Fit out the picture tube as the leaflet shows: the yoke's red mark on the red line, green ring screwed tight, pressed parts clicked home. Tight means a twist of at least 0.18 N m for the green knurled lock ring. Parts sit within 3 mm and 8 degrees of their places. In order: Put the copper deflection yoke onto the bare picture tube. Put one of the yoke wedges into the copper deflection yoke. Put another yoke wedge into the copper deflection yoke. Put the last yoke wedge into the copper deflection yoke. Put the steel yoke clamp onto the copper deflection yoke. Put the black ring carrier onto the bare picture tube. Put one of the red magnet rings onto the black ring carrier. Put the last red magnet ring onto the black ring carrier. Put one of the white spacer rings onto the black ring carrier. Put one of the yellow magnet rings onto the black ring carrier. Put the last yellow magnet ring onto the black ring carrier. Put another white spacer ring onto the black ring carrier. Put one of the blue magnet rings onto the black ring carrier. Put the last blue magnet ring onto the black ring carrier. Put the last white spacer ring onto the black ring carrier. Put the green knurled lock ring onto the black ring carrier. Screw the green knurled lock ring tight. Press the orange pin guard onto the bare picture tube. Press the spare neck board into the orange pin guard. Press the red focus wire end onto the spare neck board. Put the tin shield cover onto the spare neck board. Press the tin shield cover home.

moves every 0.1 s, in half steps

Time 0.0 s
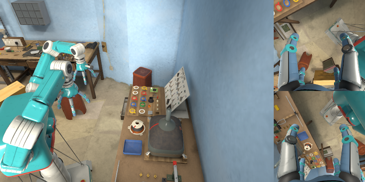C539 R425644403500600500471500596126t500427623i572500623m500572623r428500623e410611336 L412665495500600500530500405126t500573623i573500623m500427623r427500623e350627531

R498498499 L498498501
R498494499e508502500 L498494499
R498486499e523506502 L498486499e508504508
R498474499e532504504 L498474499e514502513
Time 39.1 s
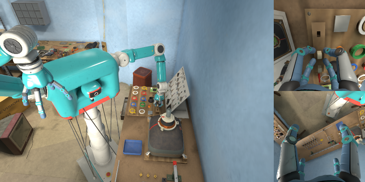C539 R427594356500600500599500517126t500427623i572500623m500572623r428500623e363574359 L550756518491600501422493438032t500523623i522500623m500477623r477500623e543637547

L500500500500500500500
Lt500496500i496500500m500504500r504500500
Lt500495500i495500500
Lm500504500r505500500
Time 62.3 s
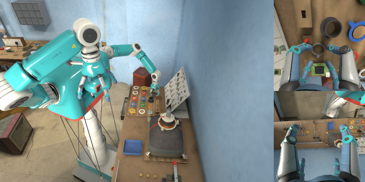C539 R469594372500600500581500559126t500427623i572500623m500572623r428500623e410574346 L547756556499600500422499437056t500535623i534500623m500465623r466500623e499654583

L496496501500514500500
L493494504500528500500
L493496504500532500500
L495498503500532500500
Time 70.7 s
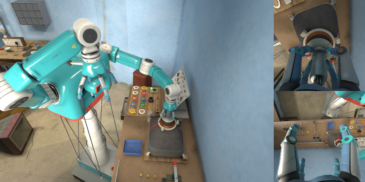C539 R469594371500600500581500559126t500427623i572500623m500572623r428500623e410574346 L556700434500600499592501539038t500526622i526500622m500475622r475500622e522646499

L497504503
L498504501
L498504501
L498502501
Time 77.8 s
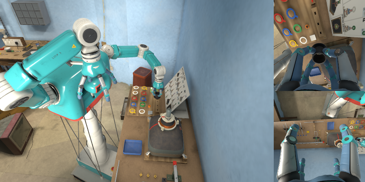C539 R469594372500600500581500559126t500427623i572500623m500572623r428500623e410574346 L545706495499600500592501539029t500521623i521500622m500478622r479500622e516649564

L516414403
L516416403
L516416403
L516414405
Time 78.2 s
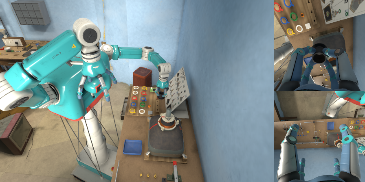C539 R469594372500600500581500559126t500427623i572500623m500572623r428500623e410574346 L549687473499600500592501539029t500521623i521500622m500478622r479500622e525644544

L516412403
L515422401e516440395
L516440395e505446391
L516460396e494466390
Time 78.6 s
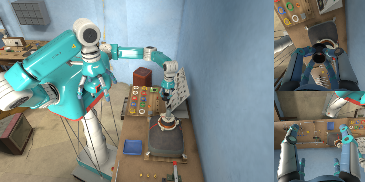C539 R469594372500600500581500559126t500427623i572500623m500572623r428500623e410574346 L552672451499600500592501539029t500521623i521500622m500478622r479500622e528633521

L514484412e487478404
L511498431e484490424
L509508446
L506516461
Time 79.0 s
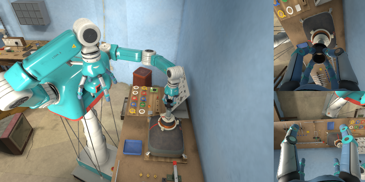C539 R469594372500600500581500559126t500427623i572500623m500572623r428500623e410574346 L555673436499600500592501539029t500521623i521500622m500478622r479500622e525630502

L503524481
L500522494
L498512501
L499502502
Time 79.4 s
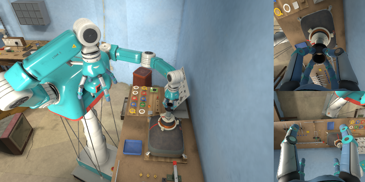C539 R469594372500600500581500559126t500427623i572500623m500572623r428500623e410574346 L555677434499600500592501539029t500521623i521500622m500478622r479500622e524632499

hold
hold
L499498502
L501502502
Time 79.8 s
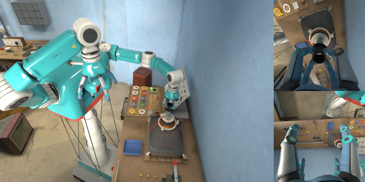C539 R469594372500600500581500559126t500427623i572500623m500572623r428500623e410574346 L556677434499600500592501539029t500521623i521500622m500478622r479500622e524632499

L501506502501500502500
L500508500
L498508501
L498508501
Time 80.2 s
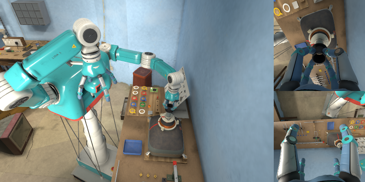C539 R469594372500600500581500559126t500427623i572500623m500572623r428500623e410574346 L556680434498600500592502539029t500521623i521500622m500478622r479500622e524633498

L499508502
L498506501
L498506501
L498508501
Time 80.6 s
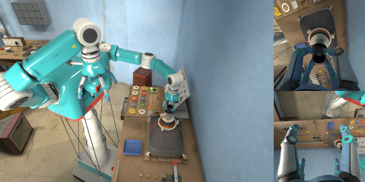C539 R469594372500600500581500559126t500427623i572500623m500572623r428500623e410574346 L556682434498600500592502539029t500521623i521500622m500478622r479500622e523634498

L498508501
L498508501
L498508501
L498508501
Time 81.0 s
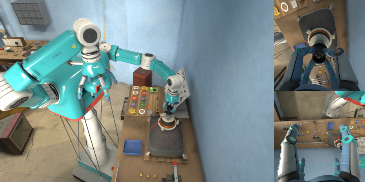C539 R469594372500600500581500559126t500427623i572500623m500572623r428500623e410574346 L556685434498600500592502539029t500521623i521500622m500478622r479500622e523636498

L498508501
L498508501
L498506501
L498506501t500481489i477500488m500528483r523500488
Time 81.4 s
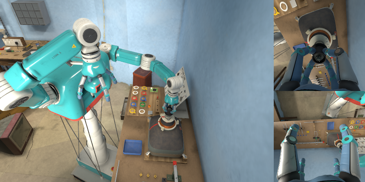C539 R469594372500600500581500559126t500427623i572500623m500572623r428500623e410574346 L556687434498600500592502539029t500521623i521500622m500478622r479500622e523637498

L498508501
L498508501
L498508501t500479488i475500486m500530481r525500486
L498508501i474500485m500531480r526500485
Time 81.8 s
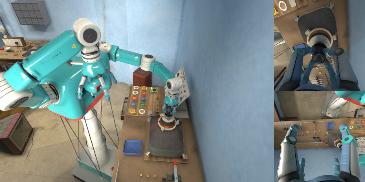C539 R469594372500600500581500559126t500427623i572500623m500572623r428500623e410574346 L556689434498600500592502539029t500521622i521500622m500479622r479500622e523638498

L500508500t500478487i473500484m500532479r527500484
L501508502
L498508501r526500485
L498508501
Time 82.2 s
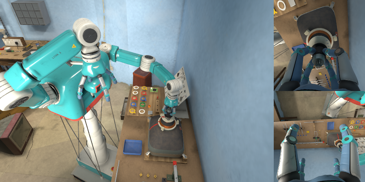C539 R469594372500600500581500559126t500427623i572500623m500572623r428500623e410574346 L556692434498600500592502539029t500520622i521500622m500479622r479500622e523639498

L498508501
L500508500
L500506500
hold
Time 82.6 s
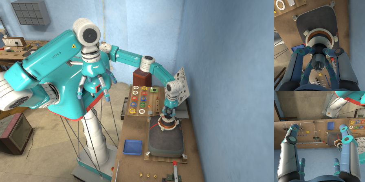C539 R469594372500600500581500559126t500427623i572500623m500572623r428500623e410574346 L556694434498600500592502539029t500520622i521500622m500479622r479500622e523640498

hold
Lt500481489i476499487m500529483r524500487
Lt500492497i489500496m500513495r511500496
Lt500501500i501500500m500499500r499500500
Lt500502500i502500500m500498500r498500500
Lt500502500r498500500
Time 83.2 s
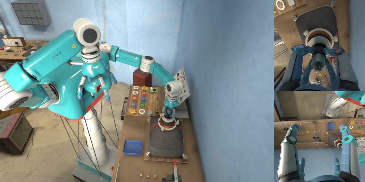C539 R469594372500600500581500559126t500427623i572500623m500572623r428500623e410574346 L556694434498600500592502539033t500522623i524500622m500476623r477500622e523640498

hold
L498496501t500502500i501500500m500499500r498500500
L499476502500504500500t500507500i507500500m500492500r494500500
L499450502500510500500t500503500i505500500m500496500r497500500
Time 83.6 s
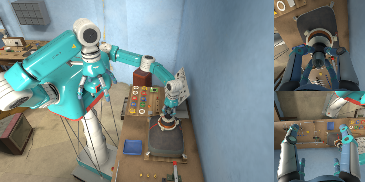C539 R469594372500600500581500559126t500427623i572500623m500572623r428500623e410574346 L556691434498600500593502537041t500527623i527500622m500473623r474500622e523640498

L491428515500524500500t500510500i512500501m500489500r489500501
L481418532500540500500t500511500i510500501m500490500r488500501
L466444561498546501500
L451484587498544501500
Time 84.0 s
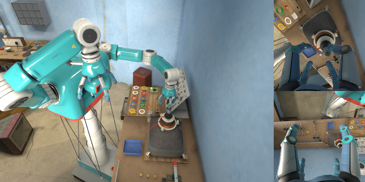C539 R469594371500600500581500559126t500427623i572500623m500572623r428500623e410574346 L551678444499600500600501509061t500538623i537500623m500463623r463500623e526633508

L446522601500544500500
L446546601500546500500
L445560599501548502500i501500500
L447566599501548502500
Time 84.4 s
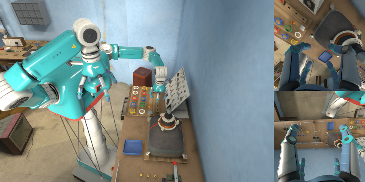C539 R469594371500600500581500559126t500427623i572500623m500572623r428500623e410574346 L539689466499600500596501473064t500539623i538500623m500462623r462500623e527639534

L447566597499548502500
L448566594498548501500
L449566596500548500500
L449566596500546500500
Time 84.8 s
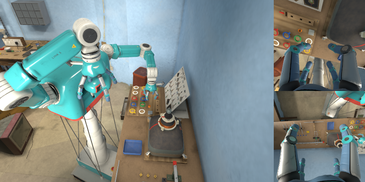C539 R469594372500600500581500559126t500427623i572500623m500572623r428500623e410574346 L528704487499600500580501441064t500539623i538500623m500462623r462500623e521644557

L449564596500546500500
L449564596501546502500
L449566596501548502500
L448566594498548501500
